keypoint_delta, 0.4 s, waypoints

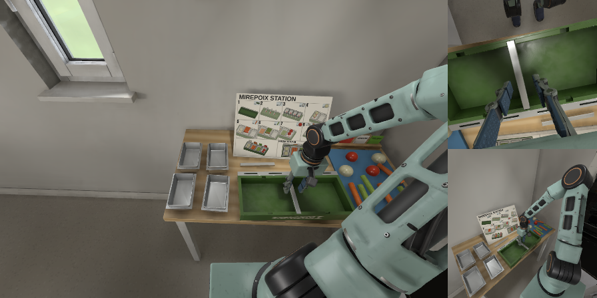R 269 630 374, -1 100 0, -100 0 -6, 45. Base. Camera 1577, 0 74 67, 100 0 0

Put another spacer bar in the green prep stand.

R464487557496500531506501467 B500500500
